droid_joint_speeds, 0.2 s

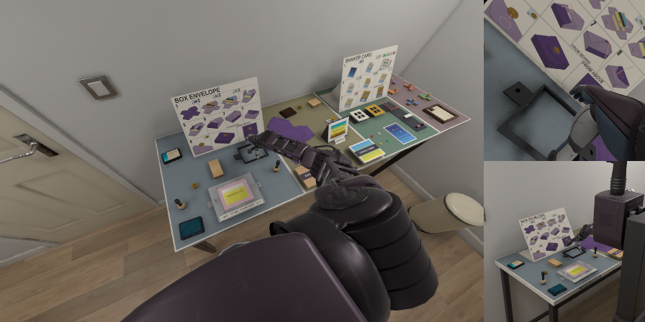R joints 28 45 -48 69 35 -35 32, 533 -326 29, 0 0 -100, 100 -9 0, 81, tips 13 -27 93, 18 105 94, 3 106 95, -11 107 92, -25 101 75. Torso joints 862. Base. Head -29 57. Camera 112 -36 709, 47 -26 -84, -48 -88 0

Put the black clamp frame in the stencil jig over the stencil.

[-0.03, -0.10, 0.01, -0.16, -0.07, 0.09, 0.02, 0.00, 0.000, 0.000, 0.000, 0.000, 0.000, 0.000, 0.000, 0.000, 0.000, 0.000, 0.000, 0.000, 0.000, 0.000, 0.000, 0.000, 0.000, 0.000, 0.00, 0.00, 0.00]
